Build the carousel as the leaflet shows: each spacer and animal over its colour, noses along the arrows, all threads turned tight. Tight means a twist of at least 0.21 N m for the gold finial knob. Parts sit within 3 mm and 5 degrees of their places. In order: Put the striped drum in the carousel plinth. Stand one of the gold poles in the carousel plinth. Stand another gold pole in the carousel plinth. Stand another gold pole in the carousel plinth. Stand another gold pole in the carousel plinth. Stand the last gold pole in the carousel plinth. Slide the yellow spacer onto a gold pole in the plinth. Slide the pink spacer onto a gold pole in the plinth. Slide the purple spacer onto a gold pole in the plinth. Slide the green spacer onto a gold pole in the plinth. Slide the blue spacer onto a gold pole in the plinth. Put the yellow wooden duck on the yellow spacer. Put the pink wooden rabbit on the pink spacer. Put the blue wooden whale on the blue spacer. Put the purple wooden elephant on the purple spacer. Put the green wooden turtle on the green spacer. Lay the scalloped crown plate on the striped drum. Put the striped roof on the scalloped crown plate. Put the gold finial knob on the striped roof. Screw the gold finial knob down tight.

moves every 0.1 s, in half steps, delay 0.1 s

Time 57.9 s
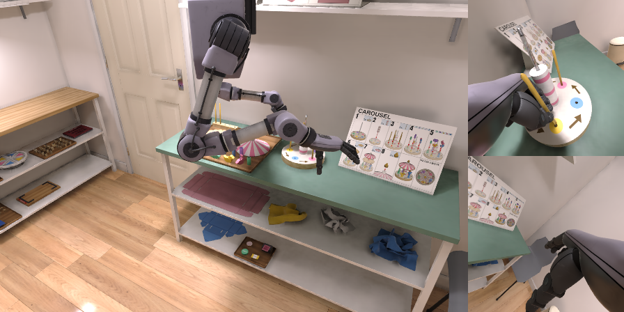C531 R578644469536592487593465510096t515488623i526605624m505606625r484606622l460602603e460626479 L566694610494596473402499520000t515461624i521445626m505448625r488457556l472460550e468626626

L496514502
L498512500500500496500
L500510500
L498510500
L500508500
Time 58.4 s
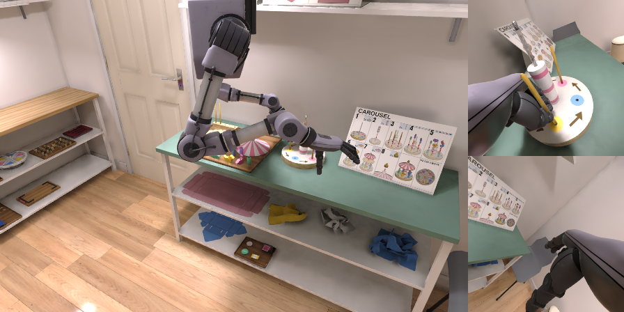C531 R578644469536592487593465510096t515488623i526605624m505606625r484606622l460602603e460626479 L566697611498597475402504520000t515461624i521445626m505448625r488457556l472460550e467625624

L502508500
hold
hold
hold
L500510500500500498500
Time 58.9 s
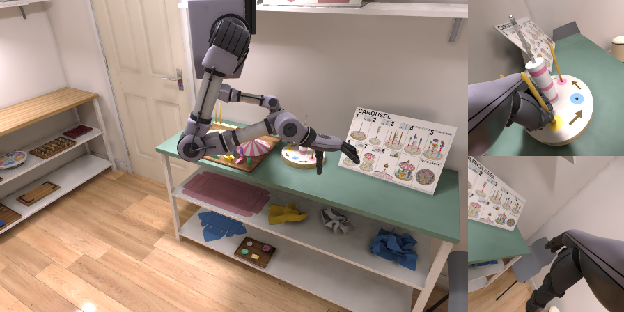C531 R578644469536592487593465510096t515488623i526605624m505606625r484606622l460602603e460626479 L566699611498597475402504520000t515461624i521445626m505448625r488457556l472460550e467626624

L498518500500500496500
L498518500
L500512500t501494498i500505498m500501500
L502508500t500498500i500502500m500501500
Lt500501500i500499500m500499500
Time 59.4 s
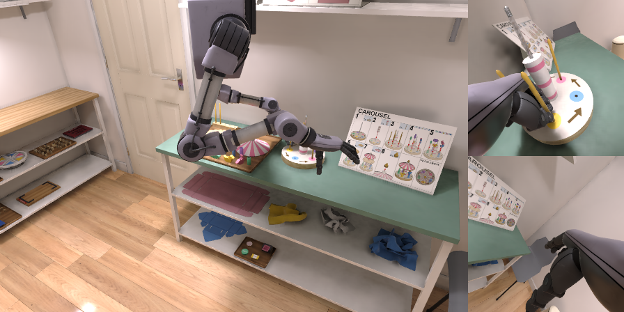C531 R578644469536592487593465510096t515488623i526605624m505606625r484606622l460602603e460626479 L566702611500597475402505520000t515461624i521445625m505449625r488457556l472460550e468626623

hold
Li500499500m500498500
Lt500501500i500498500m500498500
Lt500503500i500496500m500496500
Lt500507500i501493500m500491501r500501503l500501502
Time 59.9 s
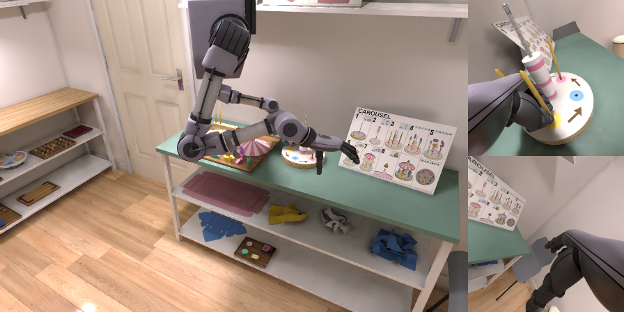C531 R578644469536592487593465510096t515488623i526605624m505606625r484606622l460602603e460626479 L566702611500597475402505520003t515464624i521444626m505447625r488457556l472460550e468626623

Lm500491501r500502506l501502505
Lt500504500r500503507l501502506
Lt501500500i500499500r500501506l501502506
Lt500499500r500500504l500501504
L500496502r500500503l500500503
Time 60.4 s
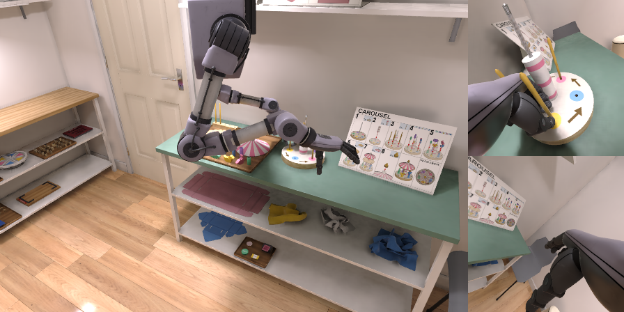C531 R578644469536592487593465510096t515488623i526605624m505606625r484606622l460602603e460626479 L566702611500597475402505520018t515470624i522437626m505438626r489460563l473462556e468626623

L500478506
L498458512t500502500i500499499m500498499l500500501
L495446520504502498500t500505500i500496499m500495499
L495446530512506496500i500496500m500496500
L486470541526516493500
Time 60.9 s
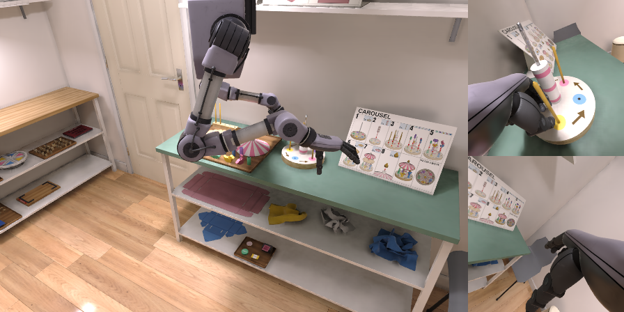C531 R578644469536592487593465510096t515488623i526605624m505606625r484606622l460602603e460626479 L566694613501597476402506521020t515471624i522436625m505436625r489460566l473462560e465624628

L476496549538526490500
L466512553546532492500
L464518553546534494500
L460520554544536498500
L452520556544538502500
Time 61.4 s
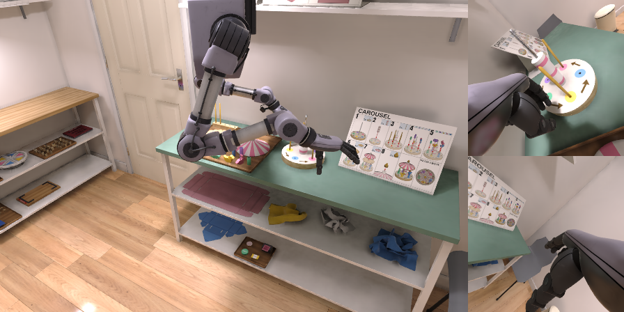C531 R578644469536592487593465510096t515488623i526605624m505606625r484606622l460602603e460626479 L559693628506599510411501545026t515474624i522433625m505433625r489460566l473462560e459619633

L446520554540540506500
L442522554538542510500
L438520558536544511500
L432520559533546515500
L425518563529546521500
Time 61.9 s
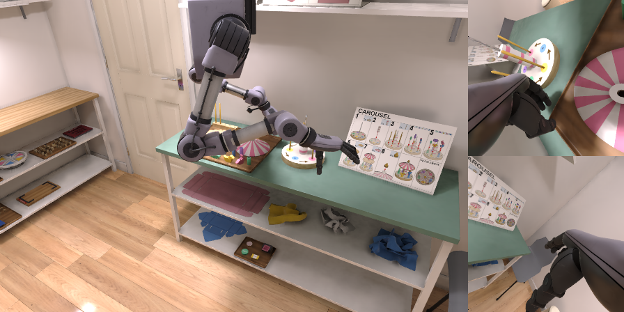C531 R578644469536592487593465510096t515488623i526605624m505606625r484606622l460602603e460626479 L544698644511590542435474571026t515474624i522433625m505433625r489460566l473462560e453611640

L425516563525544523500
L421514567523546527500
L419512567519546529500
L417508569515546533500
L417504569511546534500
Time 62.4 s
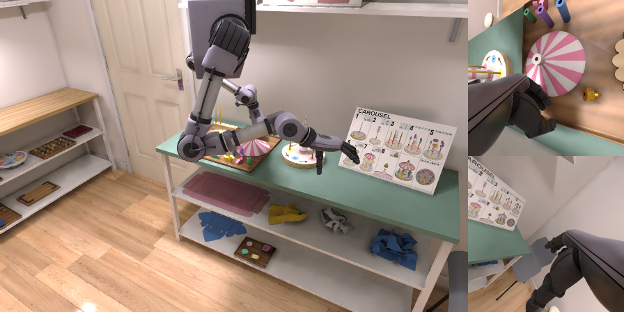C531 R578644469536592487593465510096t515488623i526605624m505606625r484606622l460602603e460626479 L523702662514581557479446582026t515474624i522433625m505433625r489460566l473462560e450600653

L421500565507544536500
L421496563502544538500
L421492561498544540500
L426490557494542540500
L430484553490540540500
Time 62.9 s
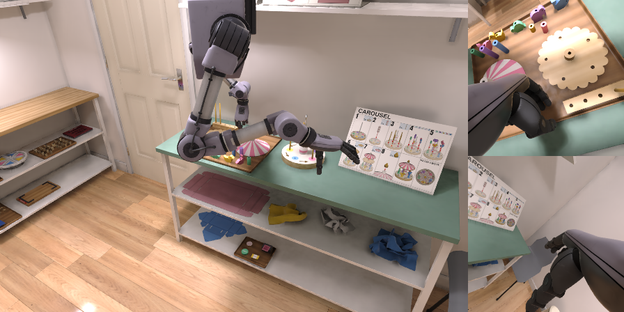C531 R578644469536592487593465510096t515488623i526605624m505606625r484606622l460602603e460626479 L501702680511583555533445577026t515474624i522433625m505433625r489460566l473462560e454587667

L434480549486538539500
L438478544484538541500
L442476538482536541500
L451478532480532537500
L459480528481528535500
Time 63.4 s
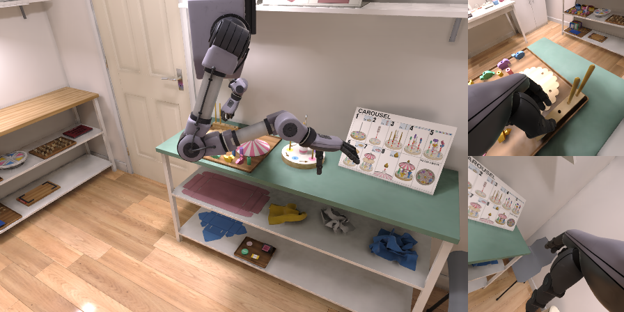C531 R578644469536592487593465510096t515488623i526605624m505606625r484606622l460602603e460626479 L482696692497591541575475561026t515474624i522433625m505433625r489460566l473463560e462580675

L467484521483522529500
L477490513487516521500
L488496506492508512500
hold
hold
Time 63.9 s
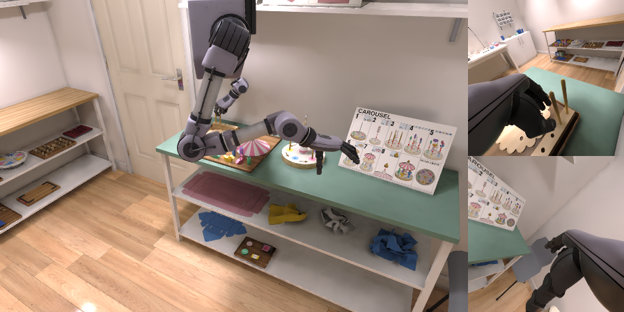C531 R578644469536592487593465510096t515488623i526605624m505606625r484606622l460602603e460626479 L474693696483594529588501547026t515474624i522433625m505433625r489460566l473463560e464583675

L498514508502500502500
L495530514
L495540514502500500500
L495538514
L496530510502500500500
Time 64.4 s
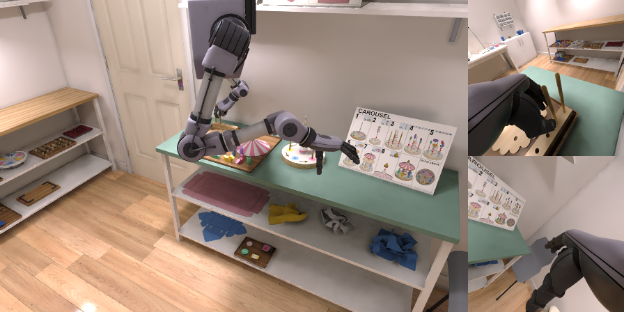C531 R578644469536592487593465510096t515488623i526605624m505606625r484606622l460602603e460626479 L473698699482594529588502548026t515474624i522433625m505433625r489460566l473463560e463591669

L496522506t500499500i500502500m500502500
L498512504t500495500i499505500m500505500
Li499506500m500505500
Li499506500m500505500
Lt500496500i499506500m500505500
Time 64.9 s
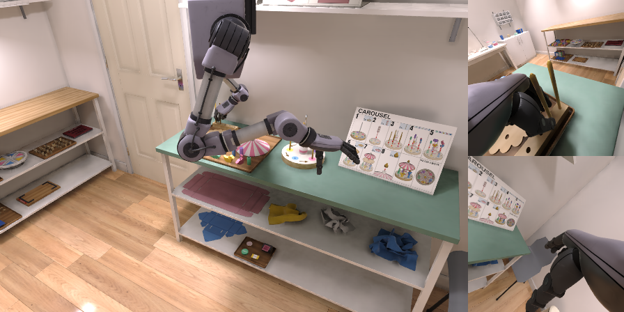C531 R578644469536592487593465510096t515488623i526605624m505606625r484606622l460602603e460626479 L472703700482594530588502548019t515470624i522437626m505437625r489460566l473463560e464598665

Li499506500m500505500
Lt500496500i499506500m500505500
Lt500496501i499506500m500506500
Lt500496500i499506499m500506499
Lt500495500i500504499m500505500
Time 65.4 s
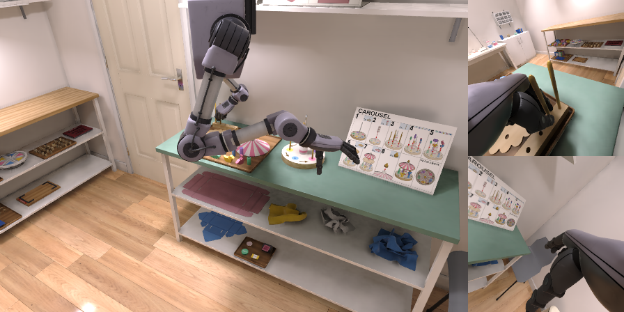C531 R578644469536592487593465510096t515488623i526605624m505606625r484606622l460602603e460626479 L472703700482594530588502548005t515465624i521446626m505444626r489460566l473463560e464598665

Lt500497499m500501499
Lt501493498i500503499m500502499r500500499l500500499
L500496500t501489496i500505498m500504497r500500497l500500497
L500480500t501490497
L502466502i500505498r500500497
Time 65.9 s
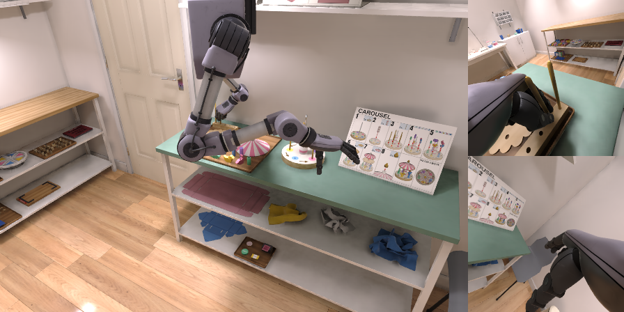C531 R578644469536592487593465510096t515488623i526605624m505606625r484606622l460602603e460626479 L472703700482594530588502548000t515463624i521448625m505447625r489460565l473462559e463597665

L506466506504498498500t501493498i500504499m500505498r500500497l500500498
L516474509510494496500t501492498m500506498l500500498
L542496502520488489500r500500497l500500498
L571518489529482479500t501494498i500503499m500504498r500499497l500500498
L591530468531480473500l500499498
